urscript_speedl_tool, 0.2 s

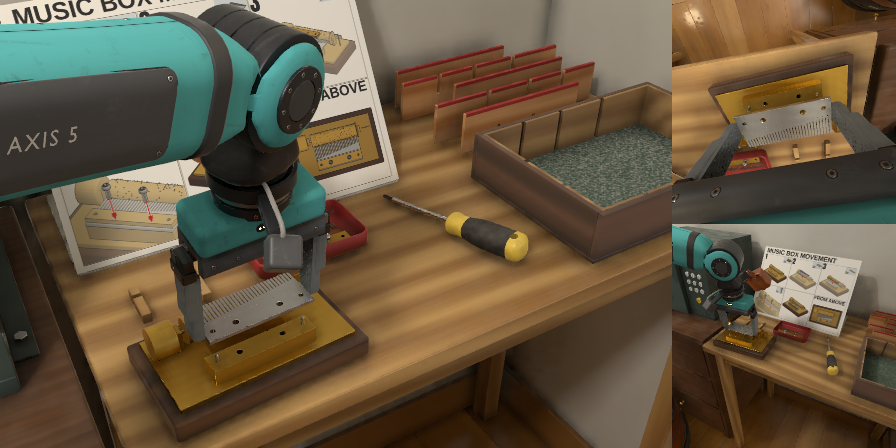R -79 432 515, -7 99 12, -84 0 -54, 103. Camera 524, -1 56 83, 100 2 0

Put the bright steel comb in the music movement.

speedl(in_tool([0.004, 0.000, 0.020, 0.00, 0.00, 0.00]), a=5)
rq_move(47)
